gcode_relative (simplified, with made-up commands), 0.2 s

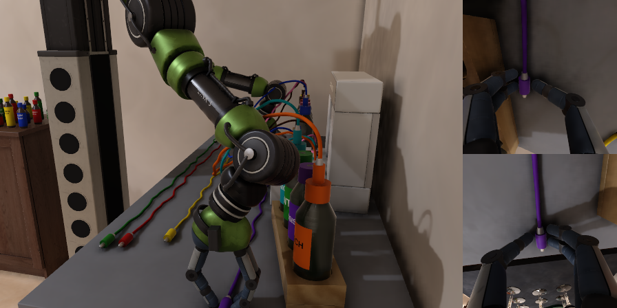R 411 -600 18, 5 -11 -99, 99 -9 6, 22, tips 0 -19 145, 12 19 147, -12 19 146. L 466 227 8, 28 8 -96, -96 9 -27, 21, tips 0 -4 138, 12 -43 147, -12 -42 147. Base. Camera 483 -1061 396, -13 95 -29, 99 13 0

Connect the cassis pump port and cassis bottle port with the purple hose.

T1 G91 G1 X0.0 Y0.0 Z0.0 A0.0 B0.0 C0.0 S22.8
T2 G91 G1 X0.0 Y0.0 Z0.0 A0.0 B0.0 C0.0 S21.8
